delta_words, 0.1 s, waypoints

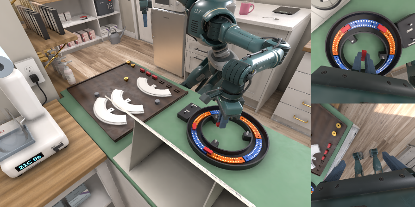R -79 325 1159, 0 100 0, -4 0 100, 110. L 211 475 433, 0 100 0, -1 0 100, 12. Base. Camera 559, -3 65 76, 100 5 0

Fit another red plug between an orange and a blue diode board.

R right 0 L right 17 near 34 tipnear 1 ccw 4 close 12 B500500500
